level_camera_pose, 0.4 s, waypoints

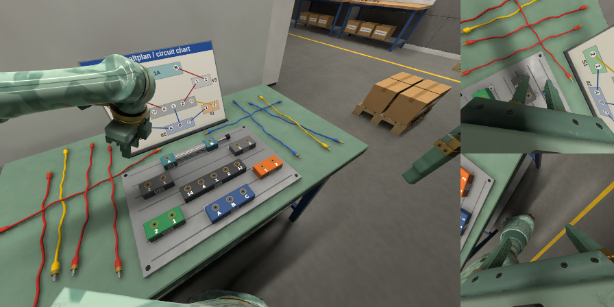R 376 237 159, 0 100 0, 99 0 -11, 110. L -277 329 321, -40 91 5, 12 0 99, 32. Base. Head 6 47. Camera 497, 0 74 68, 100 0 0
R594559290500600500599500489110 L431582330460591505512500599032 B500500500 E500500

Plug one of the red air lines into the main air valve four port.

L405585340459588525553500585032
